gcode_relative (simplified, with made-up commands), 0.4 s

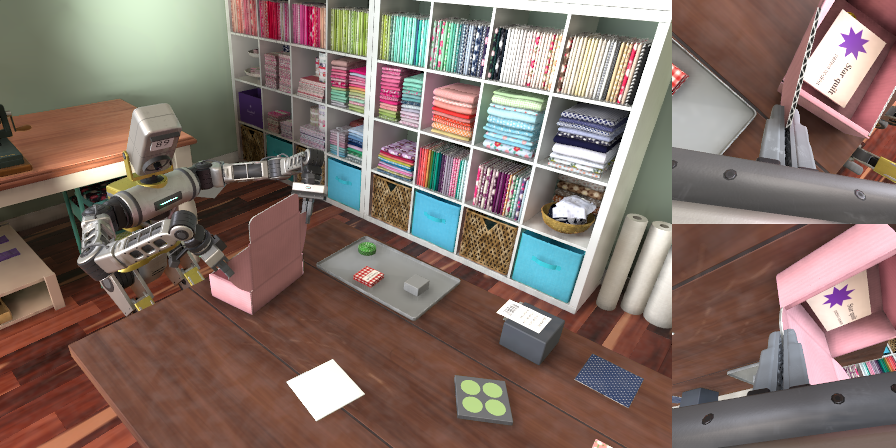R 566 -179 181, 18 47 -87, -93 36 0, 2. L 569 184 181, 17 -47 -87, -94 -34 0, 2. Base. Camera 1414 -955 962, -47 74 -49, 84 55 2

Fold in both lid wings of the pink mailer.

T1 G91 G1 X-10.7 Y9.4 Z0.0 A0.0 B-0.1 C-15.6 S0.0
T2 G91 G1 X-11.0 Y-9.3 Z0.0 A0.0 B-0.1 C15.8 S0.0
